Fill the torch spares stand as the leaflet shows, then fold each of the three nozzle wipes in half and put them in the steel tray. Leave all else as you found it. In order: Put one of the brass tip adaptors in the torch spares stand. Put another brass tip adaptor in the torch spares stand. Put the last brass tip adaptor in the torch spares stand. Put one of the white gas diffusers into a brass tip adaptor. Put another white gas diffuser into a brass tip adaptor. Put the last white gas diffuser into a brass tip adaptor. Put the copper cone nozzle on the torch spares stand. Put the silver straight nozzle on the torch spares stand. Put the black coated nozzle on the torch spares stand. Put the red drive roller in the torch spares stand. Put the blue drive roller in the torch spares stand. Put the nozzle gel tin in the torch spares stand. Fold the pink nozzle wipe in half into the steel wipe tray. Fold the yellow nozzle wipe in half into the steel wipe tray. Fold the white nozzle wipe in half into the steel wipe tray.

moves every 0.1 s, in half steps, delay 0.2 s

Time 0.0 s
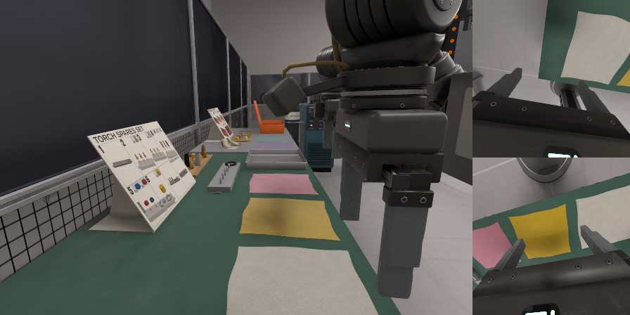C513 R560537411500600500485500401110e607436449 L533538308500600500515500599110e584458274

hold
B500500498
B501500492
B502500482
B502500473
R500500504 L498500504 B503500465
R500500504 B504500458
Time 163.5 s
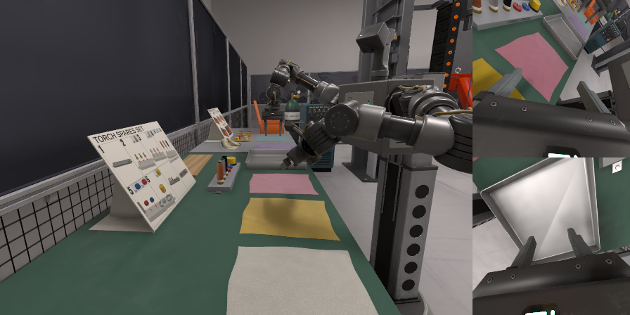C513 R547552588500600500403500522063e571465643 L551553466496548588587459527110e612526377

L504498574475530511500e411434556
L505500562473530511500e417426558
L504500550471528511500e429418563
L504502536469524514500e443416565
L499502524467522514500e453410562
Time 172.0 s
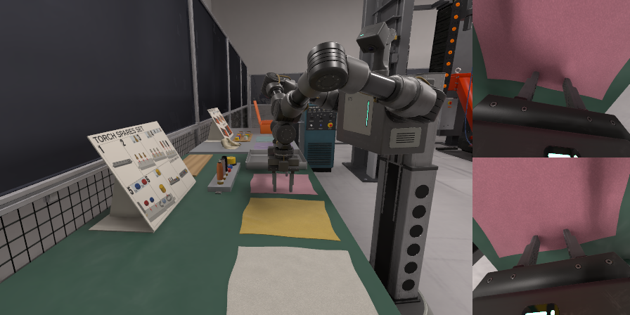C513 R548589529499600500401499512047e545488582 L542589480500600499599500489047e563484435

R498506502500500500497
L498506500500500500497
R498506500500500500497
L500506500500500500497
R498506500500500500497
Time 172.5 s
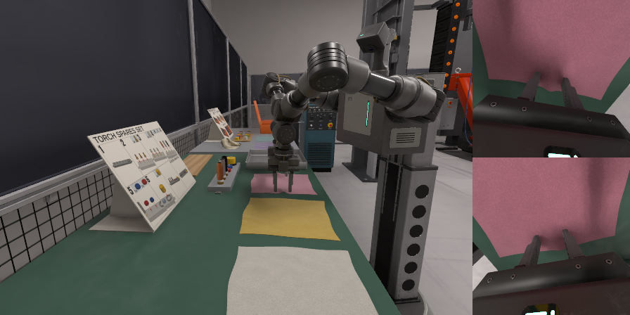C513 R547589529500600500401500512042e545488582 L542589480500600499599500489043e563484434

L498506500500500500497
R498506502500500500497
L498504500502500500497
R498506500500500500497
L498506500500500500497
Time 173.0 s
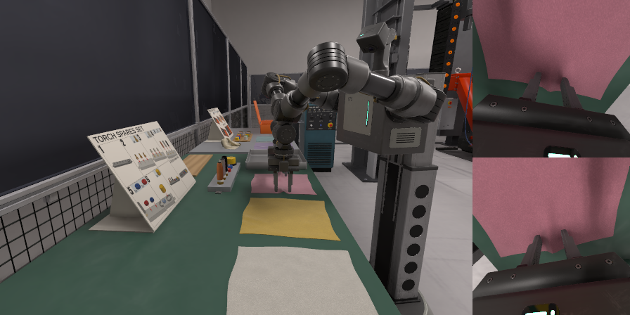C513 R548589529500600500401499512039e545488582 L542589480500600499599500489037e563484435

R498506500500500500497
L498506500500500500497
R498506502500500500497
L498504498500500500497
R498506502500500500497
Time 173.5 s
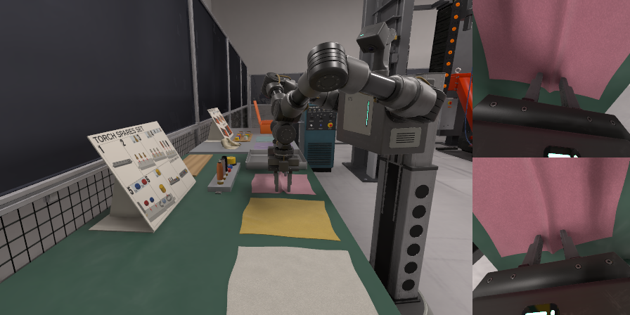C513 R548589529500600500401500512034e545488581 L542589480500600499599500489033e563484434

L500506500500500500497
R498506500500500500497
L500506500500500500497
R498506500500500500497
L498506500502500498497
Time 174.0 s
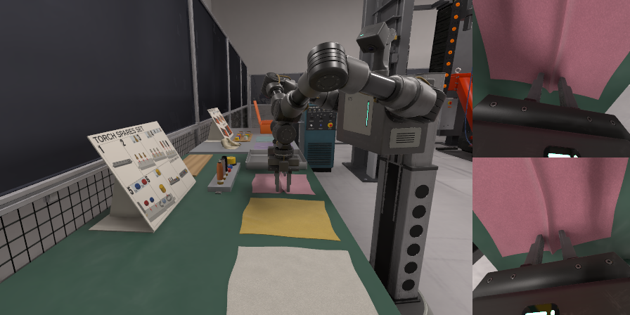C513 R547589529500600500401499512030e545488582 L542589480500600499599500489028e563484434

R498506502500500500497
L498504498500500500497
R498506500500500500497
L500506500500500500497
R498506500500500500497
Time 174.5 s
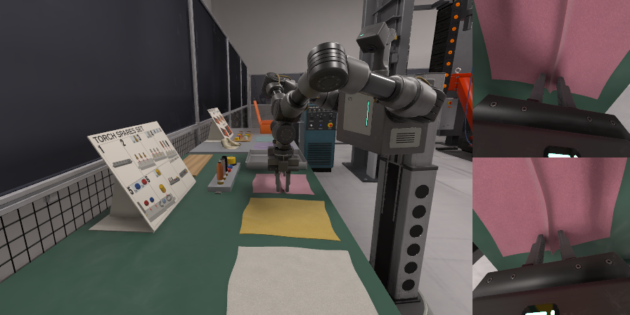C513 R548589529500600500401500512027e545488582 L542589480500600500599500489023e563484434

L500506498500500500497
R498506502500500500497
L498504500500500500497
R498506500500500500497
L498506500500500500497
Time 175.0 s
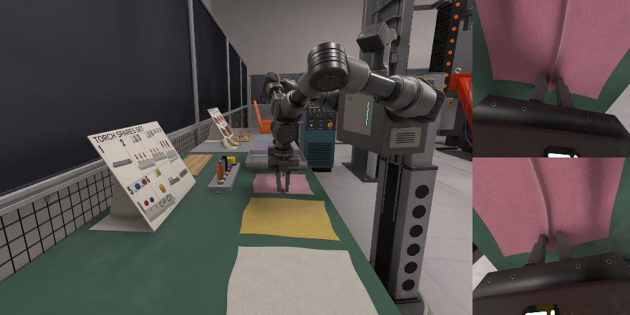C513 R547589529499600500401499512021e545488581 L542589480500600499599500489018e563484434

R498506500500500500497
L500506498500500498497
R498506502500500500497
L498504498500500500497
R498506500500502500497 L500506498
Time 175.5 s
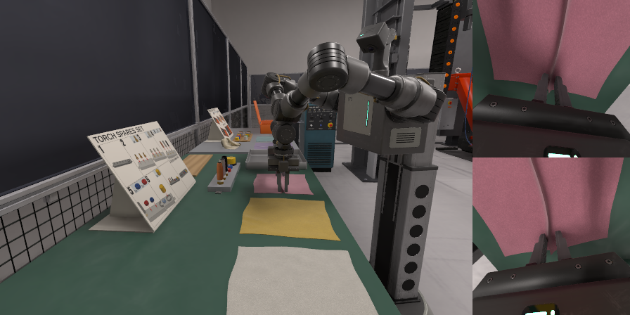C513 R547589529499600501401499512017e545488581 L542589480500600499599500489014e563484434

L500506500500500500497
R498506500500500500497
L500506500500500500497
R498506500500500500497
hold
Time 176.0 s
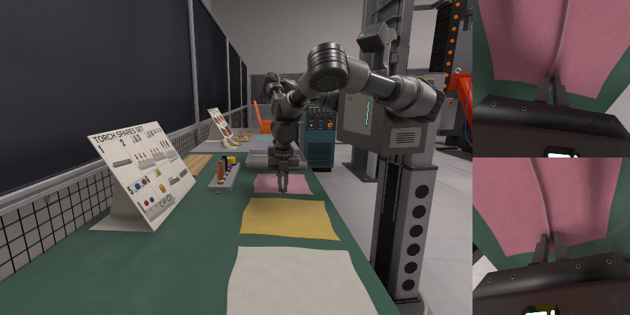C513 R547589529499600501401499512013e545488581 L542589480500600499599500489004e563484434

R498506500500500500497 L500504498500502498497
hold
R498506502498500500497 L500506500
hold
R498506502500500500500
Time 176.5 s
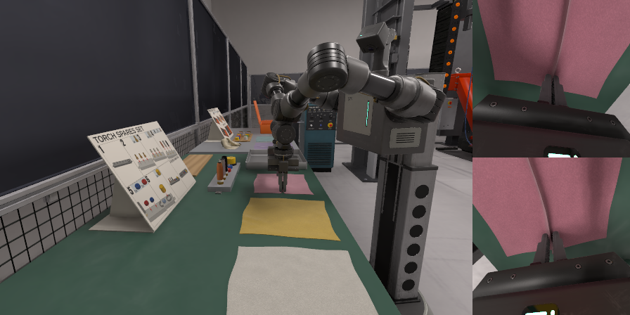C513 R547589529500600501401499512004e545488581 L542589480500600499599500488003e563484434

L500506498502500500506
R498506500500500500497
hold
hold
hold
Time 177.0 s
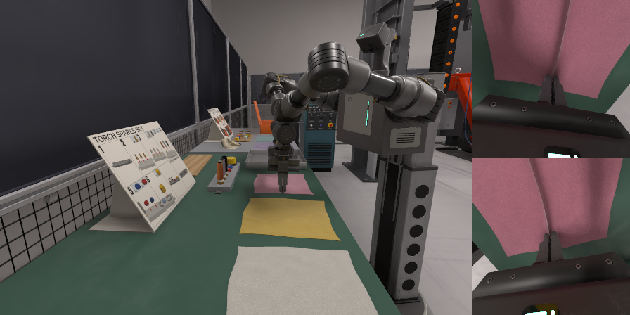C513 R548589529500600500401500512002e545488582 L542589480500600500599500488003e563484434

hold
R498506502500500500506
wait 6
R498496500500500500490 L500494500498500498490
R498484500 L500482500
R498470500 L498470500500500500500
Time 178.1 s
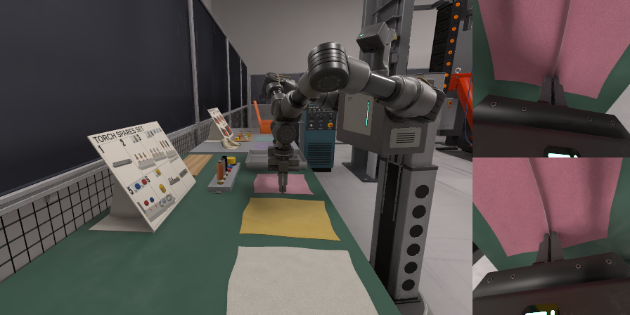C513 R548589529500600500401500512002e545488582 L542589480500600500599500488003e563484434

R500462502 L500462500
R502458500 L502458500
R500460500 L502460500
R498460500 L500460500
R500460502 L500460500
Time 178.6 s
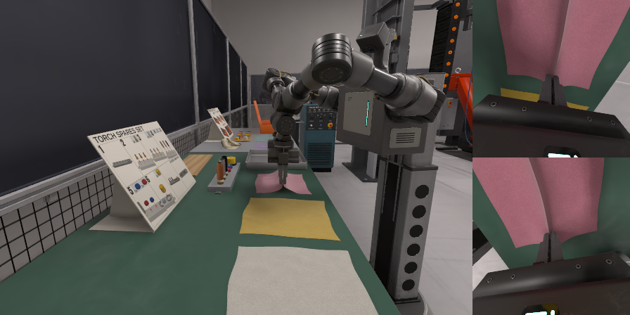C513 R547580529499600500401500512002e546482584 L542580480500600500599500488003e565479433

R500460500 L500460500
R502460500 L500460500e514470501
R500460500502500500500 L498460500e514468503
R500460500 L500460500
R500460500 L500460500
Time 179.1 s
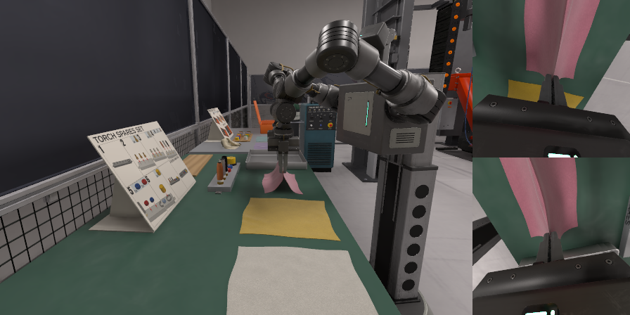C513 R547570529500600500401500512002e549475586 L542569480500600500599500488003e568472432

R500462500 L500460500
R500460500 L500460500
R500460500 L500460500
R500460500 L500460500
R500460500 L500460502
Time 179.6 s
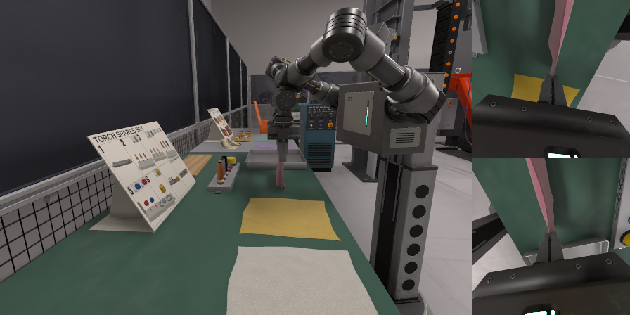C513 R547559529500600500401500512002e552468587 L542559480500600500599500488003e572465432

R500460500 L500460500
R500462500e518470505 L500462500
R500466500 L500466500
R500472500 L500474500e512480505
R500484500 L500484500
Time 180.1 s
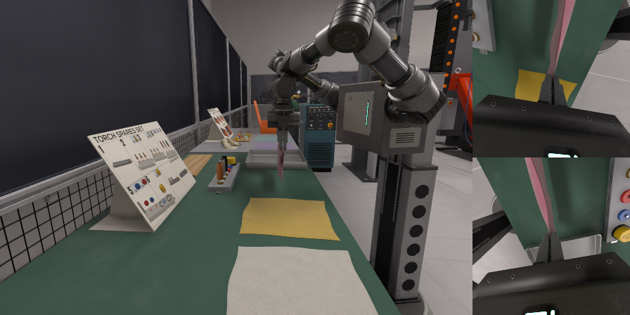C513 R547549529500600500401500512002e556461588 L542549480500600500599500488003e576459432

hold
hold
R500500500
hold
hold
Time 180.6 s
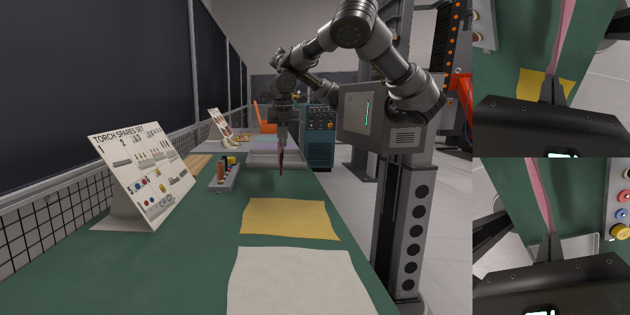C513 R547546529500600501401500512002e558458588 L542546480500600500599500488003e578456433

hold
hold
hold
hold
hold
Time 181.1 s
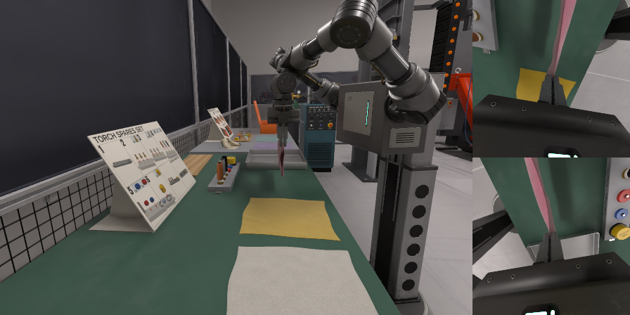C513 R547546529500600501401500512002e558458588 L542546480500600500599500488003e578456433

hold
B500500498
B501500490
B502500477
L498500504 B503500463
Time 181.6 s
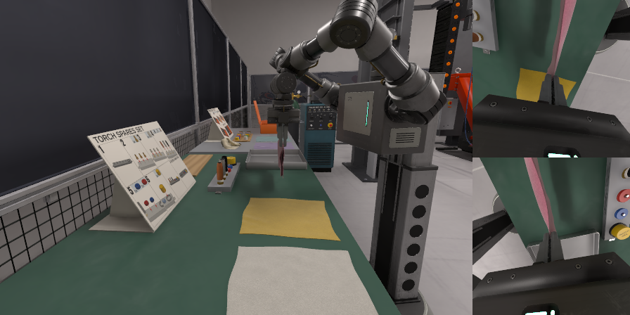C513 R547546529500600501401500513002e558458588 L542546481500600500599500488003e578456433

R498500506 L498500506 B504500450
B505500439
R500500504 L500500504 B505500431
B505500428
B506500426
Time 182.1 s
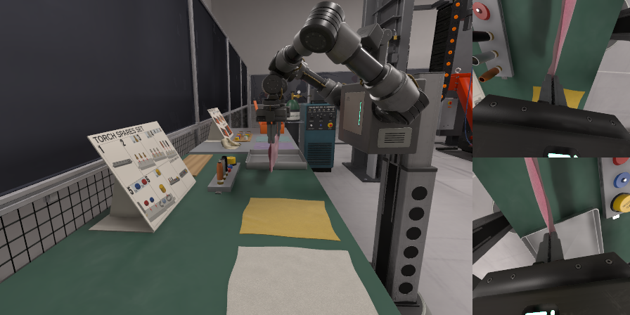C513 R547546549500600501404500530002e566458603 L533546502500600500596500471003e562456446

B506500428
B505500431
B504500440
B504500449
B503500461
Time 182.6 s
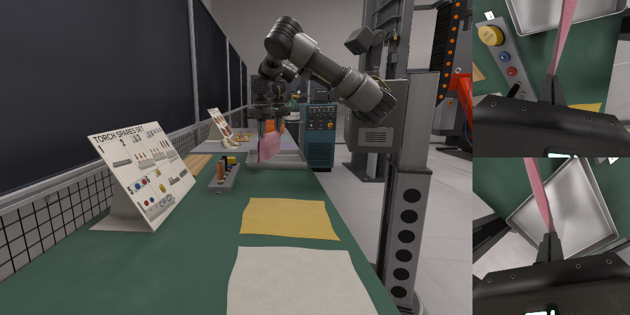C513 R553546579500600500415500553002e586458626 L527546537500600499585500447003e541456476

L500498496 B502500475
B500500489
R500500496 L500500494
hold
hold
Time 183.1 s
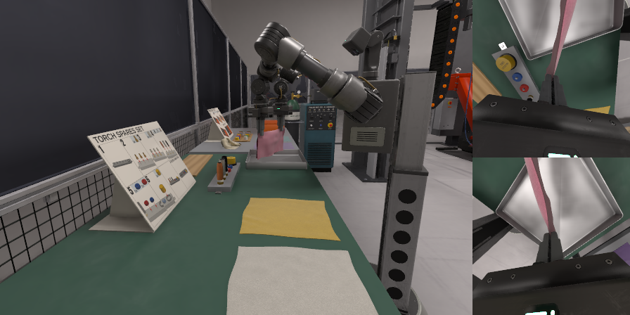C513 R557546589500600500421500562002e597458634 L528546550500600499579500438003e534456491

hold
hold
hold
hold
hold
